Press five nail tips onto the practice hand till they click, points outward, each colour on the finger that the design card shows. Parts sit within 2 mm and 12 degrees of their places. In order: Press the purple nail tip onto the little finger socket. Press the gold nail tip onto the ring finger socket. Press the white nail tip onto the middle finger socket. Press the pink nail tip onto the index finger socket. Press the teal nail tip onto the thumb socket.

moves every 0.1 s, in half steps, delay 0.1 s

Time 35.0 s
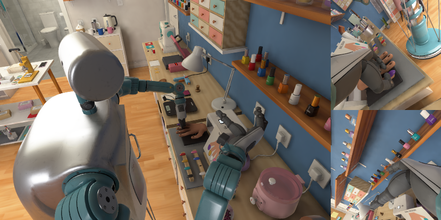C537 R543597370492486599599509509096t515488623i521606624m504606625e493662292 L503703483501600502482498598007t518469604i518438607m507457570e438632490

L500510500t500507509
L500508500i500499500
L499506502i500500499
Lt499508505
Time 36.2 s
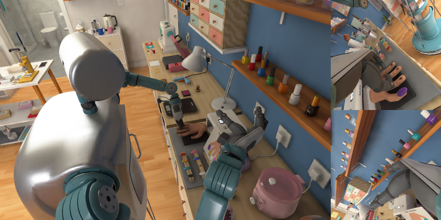C537 R543597370492486599599509509096t515488623i521606624m504606625e493662292 L502695470521598506482498598010t517472608i518437607m507457572e426622495

L495496402501502479500t500499499
L499500401499502488500
L505506401498500499500
L509514402497500511500
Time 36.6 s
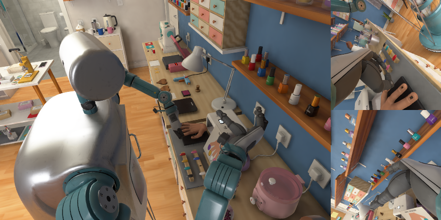C537 R543597370492486599599509509096t515488623i521606624m504606625e493662292 L501694447533594506482500598009t517470606i518436608m507457574e424621495

L513522408495500522500
L517528415493500529500
L516536427492500531500
L515542438494500531500
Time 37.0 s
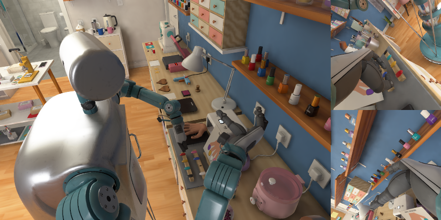C537 R544597370492486599599509509096t515488623i521606624m504606625e493662292 L504700429515599502482501598009t517470606i518436608m507457574e435639487

L512540451497500526500
L508534467496500518500
L504522482498500509500
L502510493499500504500
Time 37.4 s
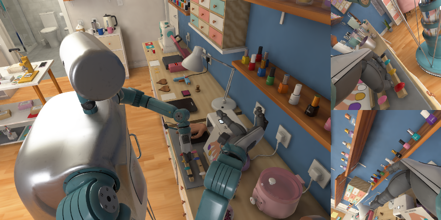C537 R544597370492486599599509509096t515488623i521606624m504606625e493662292 L505707422501600500482500598009t517470606i518436608m507457574e443647480

L501502498
hold
hold
hold
L498510501
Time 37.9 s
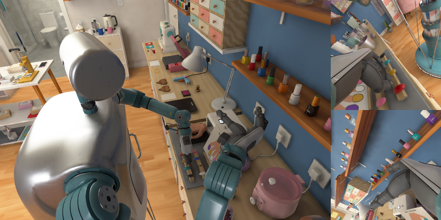C537 R543597370492486599599509509096t515488623i521606624m504606625e493662292 L505707421500600500482500598009t517470606i518436608m507457574e443647480

L498520501
L499520498
L500514500
L501510502
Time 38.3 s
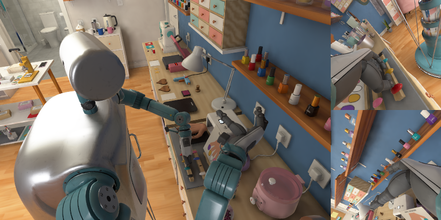C537 R544597370492486599599509509096t515488623i521606624m504606625e493662292 L505711421500600499482500598009t517470606i518436608m507457574e443648479

L499508502
hold
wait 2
Lt500496500i500505500
hold
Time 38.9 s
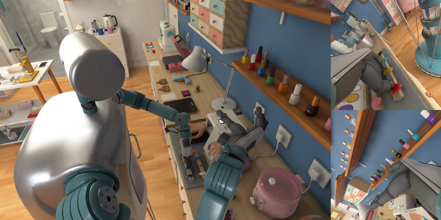C537 R543597370492486599599509509096t515488623i521606624m504606625e493662292 L505711421500600500482500598008t517470606i518436608m507457574e443648479

Lt500496500
Li500504501
Lt500503500i500504501
Li500502500
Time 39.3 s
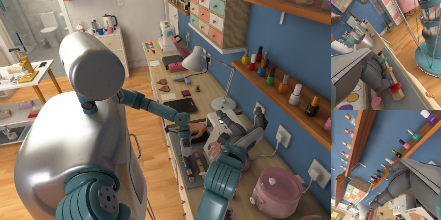C537 R543597370492486599599509509096t515488623i521606624m504606625e493662292 L505711421500600499482501598003t517467607i518441608m507457574e443648479

Lt500499499i500501499
Lt501495498i501502498m500500497
L501502502
L502498499m500500497
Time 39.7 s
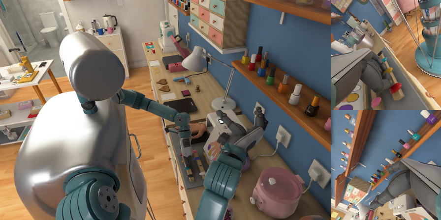C537 R543597370492486599599509509096t515488623i521606624m504606625e493662292 L505711422500600499482501598003t518467606i519441607m507457571e443649479

L502492499t500497499i500503499m500500497
L500486500m500500497
L500484500i500504499m500500497
L500484500
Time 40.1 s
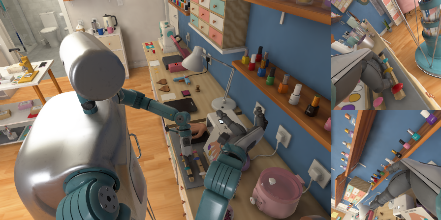C537 R543597370492486599599509509096t515488623i521606624m504606625e493662292 L505709421500600500482500598003t518467606i518442607m507457568e443648480

L500488500m500500497
L500494500
hold
Lm500499499
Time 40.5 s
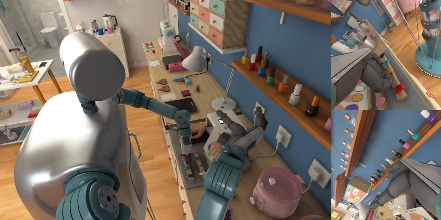C537 R543597370492486599599509509096t515488623i521606624m504606625e493662292 L505708421500600500482500598003t518467607i518442608m507456565e443647480

hold
L500498500499500498500
L496482509500500494500
L493466520503500487500
L486456535505500478500
L482454550505500472500
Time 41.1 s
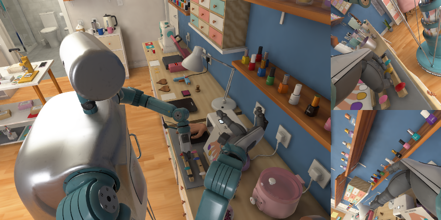C537 R544597370492486599599509509096t515488623i521606624m504606625e493662292 L504703424507600501482500598003t518467607i518442608m507456565e438642485

L478458566506500467500
L477464578506500467500
L479472591505502474500
L483482598504502484500
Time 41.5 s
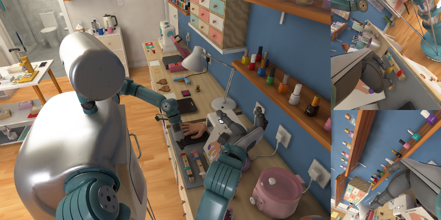C537 R543597370492486599599509509096t515488623i521606624m504606625e493662292 L501694439529596505482500598003t518467607i518442608m507456565e424624494

L488492604502500499500
L495498605499500511500
L501502597495500522500
L505508588496500530500
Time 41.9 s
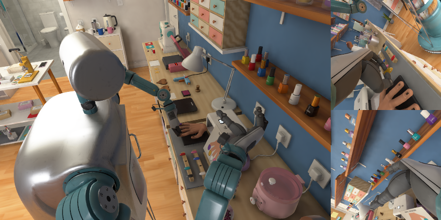C537 R543597370492486599599509509096t515488623i521606624m504606625e493662292 L498693461528596505483500598003t518467607i518442608m507456565e422615496

L507514575495502535500
L506518561494502533500
L505518542497500526500
L503514528501500518500
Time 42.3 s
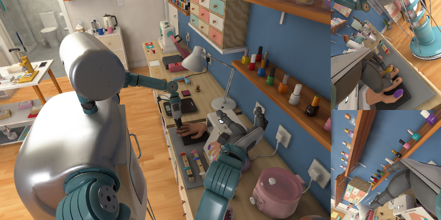C537 R544597370492486599599509509096t515488623i521606624m504606625e493662292 L499696475506600500484501599003t518467607i518442608m507456565e430626493

L502508514501500510500
L501504504
hold
hold
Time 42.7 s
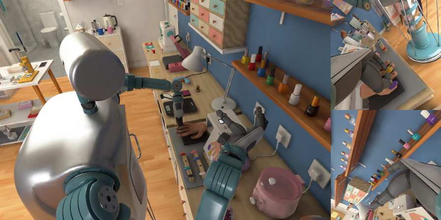C537 R543597370492486599599509509096t515488623i521606624m504606625e493662292 L499697478500600500483500599003t518467607i518442608m507456565e432628492

hold
L495512497
L493522496500498500500
L495522497
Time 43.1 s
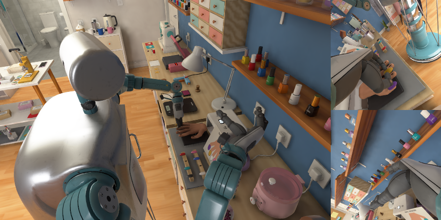C537 R543597370492486599599509509096t515488623i521606624m504606625e493662292 L498699477500600500483500599003t518467607i518442608m507456565e432629492

L499516498
hold
hold
hold
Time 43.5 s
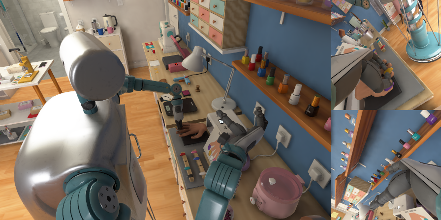C537 R543597370492486599599509509096t515488623i521606624m504606625e493662292 L498701477500600500483500598003t518467607i518442608m507456565e432630492

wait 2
L501502502
hold
L501504502502500499500
L498506501
hold
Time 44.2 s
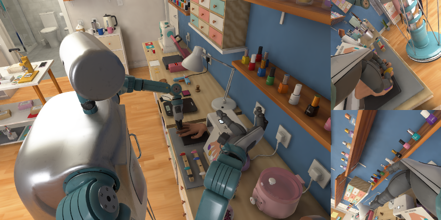C537 R544597370492486599599509509096t515488623i521606624m504606625e493662292 L498702478500600501483499598003t518467607i518442608m507456565e432630492

hold
L500502500
hold
hold
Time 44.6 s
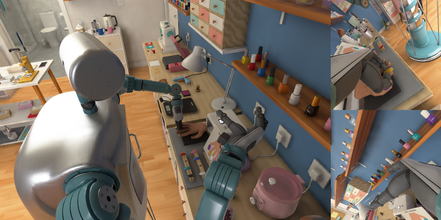C537 R543597370492486599599509509096t515488623i521606624m504606625e493662292 L498702478500600501483499598003t518467607i518442608m507456565e432630492

L500494500
L500484500
L504474499
L504472499
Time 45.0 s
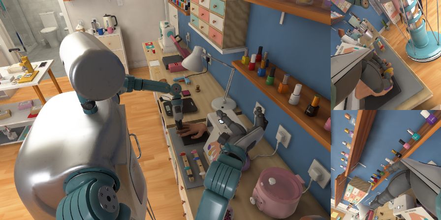C537 R544597370492486599599509509096t515488623i521606624m504606625e493662292 L498700478500600501483499598003t518467607i518442608m507456565e432628492

L504482499
hold
hold
hold
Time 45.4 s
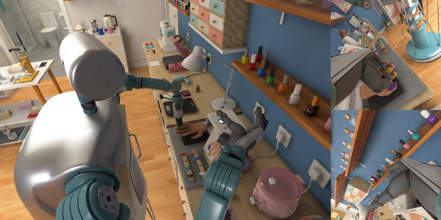C537 R543597370492486599599509509096t515488623i521606624m504606625e493662292 L499697477500600501483499598003t518467607i518442608m507456565e431627493

L500488485499500498500
L501478465503500495500
L504476437506498492500
L506482414508498492500
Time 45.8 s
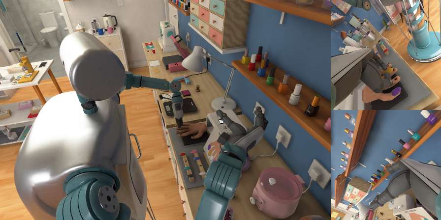C537 R543597370492486599599509509096t515488623i521606624m504606625e493662292 L499694473503600503482498598003t518467607i518442608m507456565e430626493

L507490401509498494500
L508496397507498496500
L510506396506498500500t499497499i501504498
L512514397507498504500
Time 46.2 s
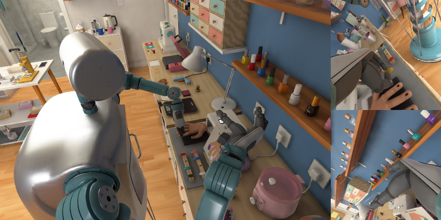C537 R543597370492486599599509509096t515488623i521606624m504606625e493662292 L501693449506599510481491598003t517467607i518442608m507456565e431628492

L514522399506498509500
L516532403505498511500
L514544413503498512500
L513550426501498512500
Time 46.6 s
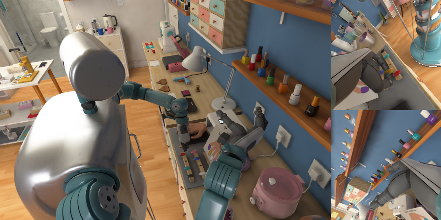C537 R544597370492486599599509509096t515488623i521606624m504606625e493662292 L504699429498599514480486597003t517467607i519442608m507456565e443642484

L509544448501500510500
L504534470
L503518487
hold
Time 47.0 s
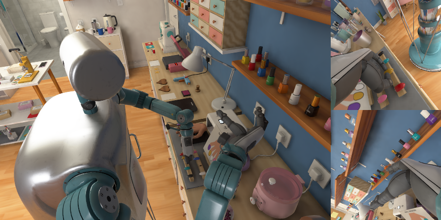C537 R543597370492486599599509509096t515488623i521606624m504606625e493662292 L505707422494599514481485597003t517467607i519442608m507456565e448648478

hold
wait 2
L500500500499500502500
L500500500499500504500
L500500500497500505500
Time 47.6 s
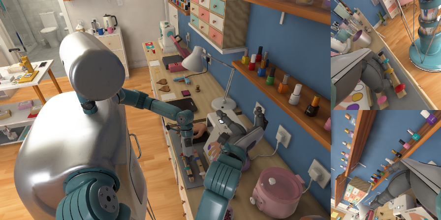C537 R543597370492486599599509509096t515488623i521606624m504606625e493662292 L505707422492599514481485597003t517467607i519442608m507456565e448648478

L500500500
L502500501499500502500
L502500501499500504500
L500504500
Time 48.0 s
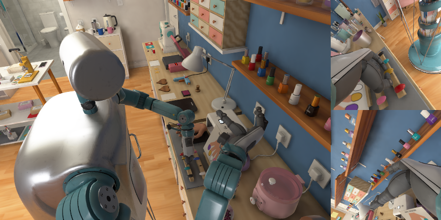C537 R543597370492486599599509509096t515488623i521606624m504606625e493662292 L505707422490599512481486597003t517467607i519442608m507456565e449648477

L498510501499500502500
L498512501
L498512501
L500512500
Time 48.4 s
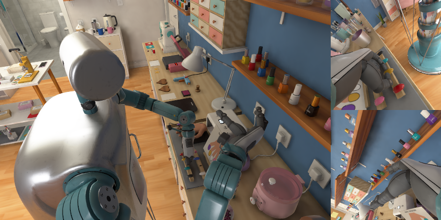C537 R543597370492486599599509509096t515488623i521606624m504606625e493662292 L505709422489599512481486597003t517467607i519442608m507456565e449649477

L500510500
hold
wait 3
L499498502
L499500502
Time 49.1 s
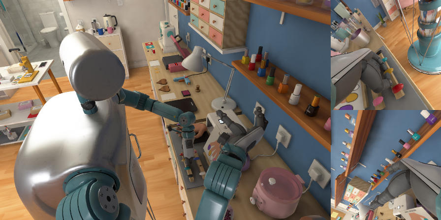C537 R543597370492486599599509509096t515488623i521606624m504606625e493662292 L505710422489599512481486597003t517467607i519442607m507456565e449649476

L501504502
L500504500
hold
hold
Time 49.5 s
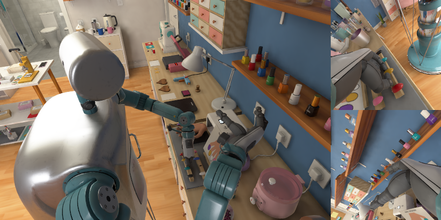C537 R543597370492486599599509509096t515488623i521606624m504606625e493662292 L505710422489599512481486597003t517467607i519442607m507456565e449649477

L499500498
L501498498
L501502496
L501504498
Lt501496498
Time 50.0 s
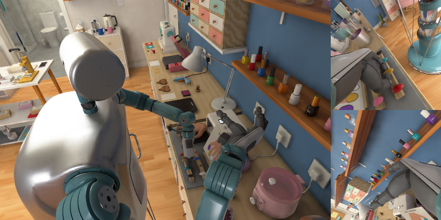C537 R544597370492486599599509509096t515488623i521606624m504606625e493662292 L505710422489599512481486597003t517467607i519442607m507456565e449649476

hold
hold
L500502500
L500504500
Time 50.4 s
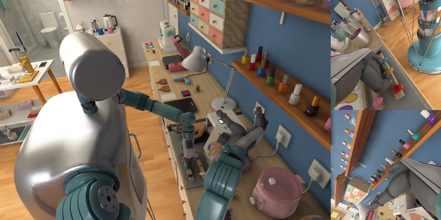C537 R543597370492486599599509509096t515488623i521606624m504606625e493662292 L505710421489599512481486597003t517467607i519442607m507456565e449649476

L500504500
hold
hold
Lt500497498i500502499
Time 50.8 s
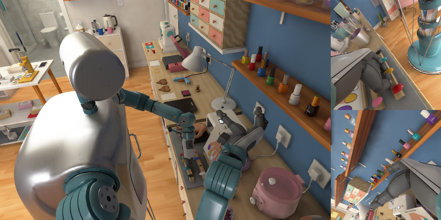C537 R543597370492486599599509509096t515488623i521606624m504606625e493662292 L505711421489599512482486597003t517467607i519442607m507456565e449650476

Lt500499500i500501500
Lt500501500i500499500
Lt500502500i500499500
Lt500504500i500495500m500500502
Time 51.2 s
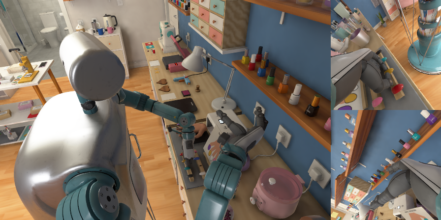C537 R543597370492486599599509509096t515488623i521606624m504606625e493662292 L505711421489599512481486597004t517468607i519442608m507456565e449650476

Lt500503500i499494500m500501505
Lm500500506
Lm500500506
hold
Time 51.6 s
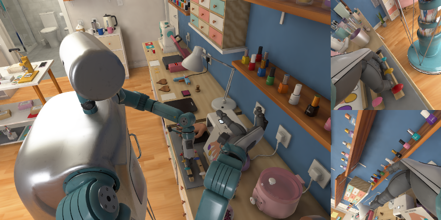C537 R543597370492486599599509509096t515488623i521606624m504606625e493662292 L505711422489599512481486597009t517470607i518437607m507456571e449650476

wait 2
Li499498501
hold
L499494498
L499488498
L500488500497500497500
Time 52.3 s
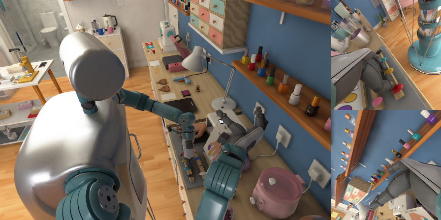C537 R543597370492486599599509509096t515488623i521606624m504606625e493662292 L505710421489599512481486597010t517470607i518436608m507456573e449649476

L501490502492500492500m499500501
L499494504487502489500i500501500
L499494504486502487500m500500501
L499496502489502489500m500500501
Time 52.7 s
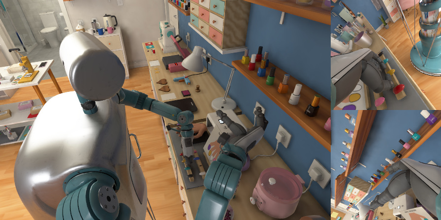C537 R543597370492486599599509509096t515488623i521606624m504606625e493662292 L505708422495600505482494598010t517471607i517436608m506456573e445648479

L498496501492502492500
L500498500495500495500
hold
hold
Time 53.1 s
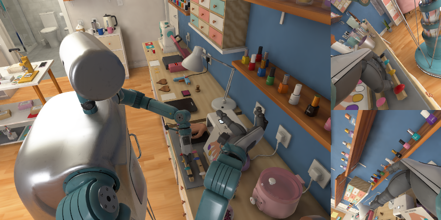C537 R543597370492486599599509509096t515488623i521606624m504606625e493662292 L505707421500600500482500598010t517471607i518436608m506456574e442648480

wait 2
L500510500
L500520500
L500520500
L500512500
